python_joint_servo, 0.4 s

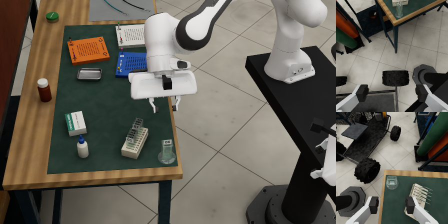R joints 17 32 12 89 48 44 91, 712 41 168, 8 70 -71, 99 -12 0, 45. L joints -79 -84 45 164 82 100 78, 403 385 227, 51 -33 -79, -61 -79 -7, 80. Camera 996 963 1080, -22 -69 -69, -96 27 3
right.servo_j([0.294, 0.562, 0.205, 1.550, 0.835, 0.762, 1.593])
right.gripper.move(0.045)
left.servo_j([-1.384, -1.459, 0.784, 2.863, 1.437, 1.750, 1.358])
left.gripper.move(0.080)

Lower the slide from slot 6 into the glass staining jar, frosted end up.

right.servo_j([0.277, 0.527, 0.198, 1.568, 0.830, 0.796, 1.595])
left.servo_j([-1.383, -1.460, 0.785, 2.863, 1.438, 1.750, 1.359])
